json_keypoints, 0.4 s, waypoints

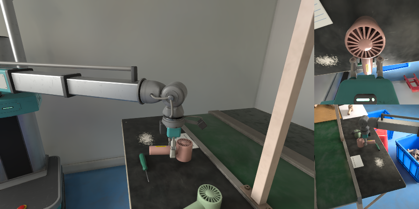R 804 633 806, 0 0 -100, 88 -47 0, 28. Camera 1156 355 1112, -81 50 -31, 52 85 1
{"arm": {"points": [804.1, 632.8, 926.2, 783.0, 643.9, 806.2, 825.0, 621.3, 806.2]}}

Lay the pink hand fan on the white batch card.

{"arm": {"points": [767.7, 681.1, 926.7, 755.6, 699.7, 806.7, 780.8, 663.8, 806.6]}}
